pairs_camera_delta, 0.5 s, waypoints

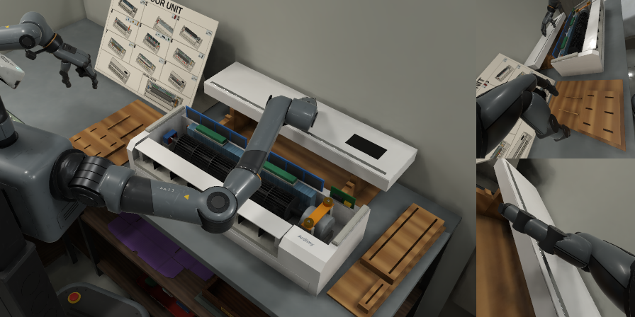R 202 -104 1556, 25 50 83, 2 -86 52, 64, tips 124 25 44, 29 103 124, 6 107 125, -18 107 121. L -498 -241 1624, 0 72 70, -100 3 -3, 46, tips 17 -4 123, 27 -88 125, 6 -44 75, -13 -40 67. Base. Camera 1165, 0 -72 -69

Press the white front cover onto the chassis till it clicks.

R: position x=+0 y=+7 z=+8 rotation rx=-0.5 ry=-0.1 rz=+0.0 grip=+3 thumb thumb_x=+0 thumb_y=+0 thumb_z=+0 index index_x=+1 index_y=+6 index_z=-2 middle middle_x=+0 middle_y=+0 middle_z=+0 ring ring_x=+0 ring_y=+0 ring_z=+0 | L: position x=+1 y=+0 z=+1 rotation rx=+0.0 ry=+0.0 rz=+0.0 grip=+1 thumb thumb_x=+0 thumb_y=+0 thumb_z=+0 index index_x=+1 index_y=-1 index_z=+0 middle middle_x=+0 middle_y=+0 middle_z=+0 ring ring_x=+0 ring_y=+0 ring_z=+0 | base forward=+0 left=+0 turn_left=+0.0
